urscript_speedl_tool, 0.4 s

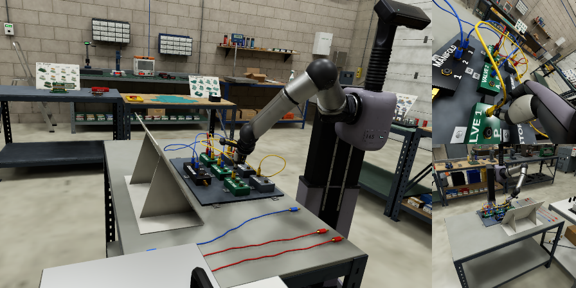R 109 419 1084, -16 99 3, 14 -1 99, 0, tips 12 30 104, 14 46 105, 6 37 57, -8 35 50. Base. Camera 503, 2 29 96, 100 -8 0

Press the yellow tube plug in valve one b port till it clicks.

speedl(in_tool([0.003, 0.003, -0.007, 0.00, -0.02, 0.00]), a=5)
rq_move(222)
set_thumb([0.000, -0.029, 0.003])
set_index([-0.003, 0.032, 0.002])
set_middle([0.000, 0.000, 0.004])
set_ring([0.000, -0.003, 0.012])
set_base([0.000, 0.000, 0.000])
